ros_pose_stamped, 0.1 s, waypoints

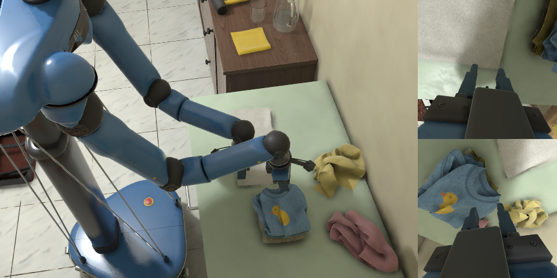R 611 -217 945, 20 0 -98, 28 96 6, 39. L 489 -104 861, -1 0 -100, -12 -99 0, 39. Base. Camera 336 -898 2172, 4 58 -81, 99 -13 -5
right_pose: {position: {x: 0.6108, y: -0.2171, z: 0.9450}, orientation: {x: 0.146, y: 0.984, z: 0.017, w: 0.101}}
right_gripper: {position: 0.0390}
left_pose: {position: {x: 0.4890, y: -0.1037, z: 0.8612}, orientation: {x: -0.998, y: 0.059, z: 0.004, w: 0.000}}
left_gripper: {position: 0.0392}
base: {forward: 0.0000, left: 0.0000, turn_left: 0.000}

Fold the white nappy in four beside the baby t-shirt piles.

right_pose: {position: {x: 0.6100, y: -0.2173, z: 0.9455}, orientation: {x: 0.147, y: 0.984, z: 0.018, w: 0.102}}
left_pose: {position: {x: 0.4879, y: -0.1037, z: 0.8623}, orientation: {x: -0.998, y: 0.063, z: 0.002, w: 0.002}}
base: {forward: -0.0124, left: 0.0000, turn_left: 0.000}
